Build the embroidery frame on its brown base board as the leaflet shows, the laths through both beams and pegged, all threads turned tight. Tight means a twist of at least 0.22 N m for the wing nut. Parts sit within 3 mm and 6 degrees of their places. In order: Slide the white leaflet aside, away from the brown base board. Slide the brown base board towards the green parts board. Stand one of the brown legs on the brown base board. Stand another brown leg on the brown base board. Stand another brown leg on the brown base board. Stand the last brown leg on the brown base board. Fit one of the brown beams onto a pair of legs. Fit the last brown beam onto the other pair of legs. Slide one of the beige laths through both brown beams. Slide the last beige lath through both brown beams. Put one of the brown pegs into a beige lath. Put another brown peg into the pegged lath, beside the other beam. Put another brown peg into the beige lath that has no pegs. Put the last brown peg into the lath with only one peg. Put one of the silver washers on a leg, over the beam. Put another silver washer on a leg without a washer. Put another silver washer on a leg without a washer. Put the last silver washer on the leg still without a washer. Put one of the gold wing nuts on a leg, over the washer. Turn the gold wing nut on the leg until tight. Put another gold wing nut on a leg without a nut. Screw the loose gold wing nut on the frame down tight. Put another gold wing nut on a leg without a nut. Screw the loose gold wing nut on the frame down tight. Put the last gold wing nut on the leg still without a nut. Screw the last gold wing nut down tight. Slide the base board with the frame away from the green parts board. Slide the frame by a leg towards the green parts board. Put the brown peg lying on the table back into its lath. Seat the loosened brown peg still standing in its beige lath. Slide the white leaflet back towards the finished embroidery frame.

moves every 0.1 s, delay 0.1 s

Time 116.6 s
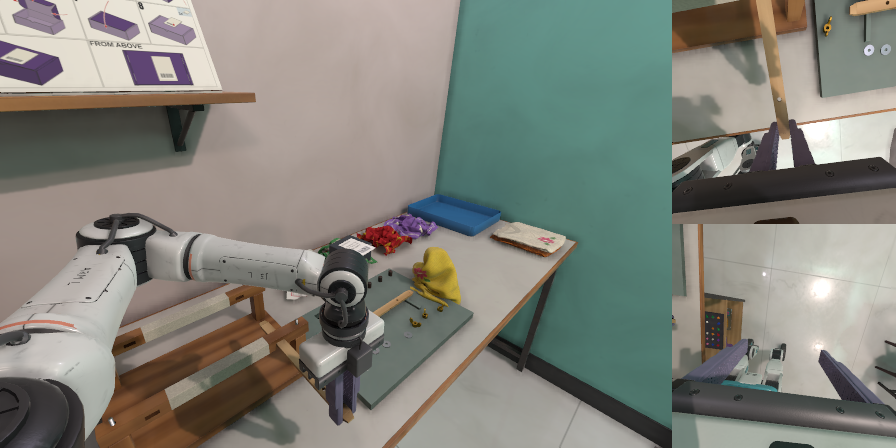C524 R590553259500600500566500425128e599498185 L502626341500600500576500565019e426550341 E549524

L480500525
L479500524
L479500524
L480500524
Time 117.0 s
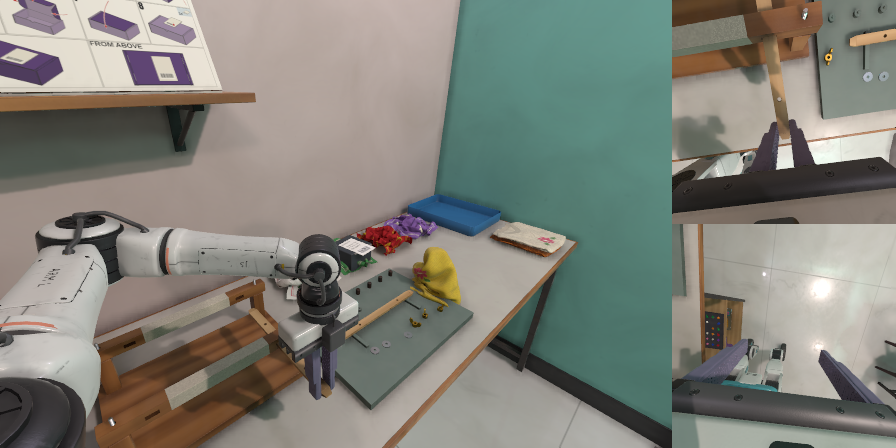C524 R590553259500600500566500425128e599498185 L494625351500600500576500565019e420549338 E549524

L483500519
L488500513
L494500507
L498500503
